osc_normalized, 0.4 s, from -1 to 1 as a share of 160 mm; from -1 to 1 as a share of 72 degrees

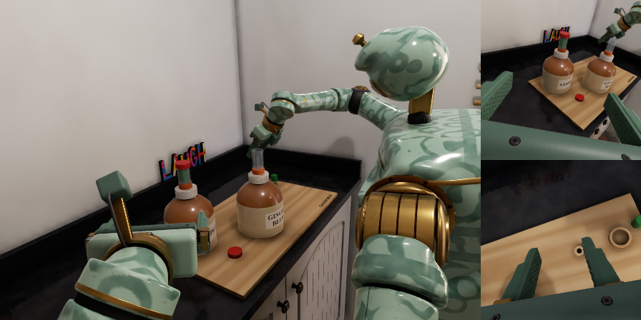R 565 -264 1109, 56 -11 -82, -20 -98 -1, 50. L 365 390 1224, 60 -77 -19, -79 -60 -6, 110. Base. Camera 49 667 1450, 50 -80 -33, -86 -51 -6

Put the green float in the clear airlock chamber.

[0.064, -0.513, -0.290, -0.001, 0.001, -0.187, 0.09, 0.000, 0.000, 0.000, 0.000, 0.000, 0.000, -1.00, 0.000, 0.000, 0.000]
